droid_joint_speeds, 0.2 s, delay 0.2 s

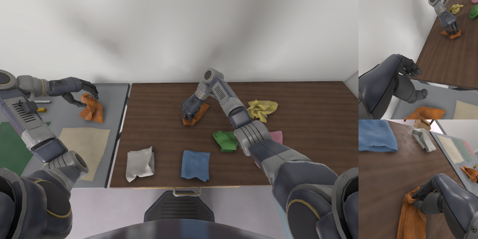R joints 4 51 -32 38 59 -97 -107, 520 -62 827, 1 -1 -100, -55 84 -2, 0, tips 13 42 124, 22 54 127, 4 55 125, -13 47 122, -28 49 109. L joints 45 43 -4 77 59 -109 -66, 495 372 1002, 15 -19 -97, -61 75 -25, 40, tips 15 -19 125, 21 -74 126, 4 -75 125, -12 -75 122, -28 -77 109. Torso joints 623. Base. Head 0 57. Camera 104 1 1470, 54 0 -84, 0 -100 0

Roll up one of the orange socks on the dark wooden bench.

[0.00, -0.05, -0.12, 0.32, -0.21, -0.01, 0.27, 1.00, 0.000, 0.000, 0.000, 0.000, 0.000, 0.000, 0.000, 0.000, 0.000, 0.000, 0.000, 0.000, 0.000, 0.000, 0.000, 0.00, 0.00, 0.00, 0.00, 0.00, 0.00, 0.00, 0.59, 0.000, 0.000, 0.000, 0.000, 0.000, 0.000, 0.000, 0.000, 0.000, 0.000, 0.000, 0.000, 0.000, 0.000, 0.000, 0.000, 0.000, 0.000, 0.00, 0.00, 0.00]
